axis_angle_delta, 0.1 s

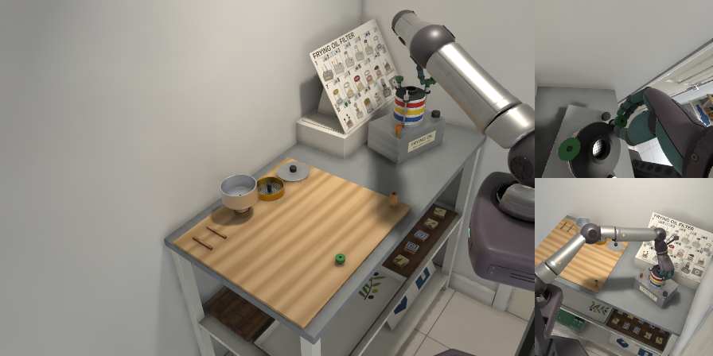R 355 -616 1112, 1 0 -100, -80 -60 -1, 18, tips 16 29 124, 24 62 125, 6 62 125, -10 42 56, -22 42 51. Base. Camera 198 854 1769, 39 -71 -59, -90 -42 -8

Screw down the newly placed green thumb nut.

position: 0.0 0.1 0.0; rotation: 0.02 0.04 -1.00 16.5; gripper: 0.4; thumb: 0.1 1.0 -0.3; index: -0.1 -0.5 -0.2; middle: 0.0 -0.4 -0.2; ring: 0.0 0.0 0.0; little: 0.1 -0.1 0.1
base: 0.0 0.0 0.0
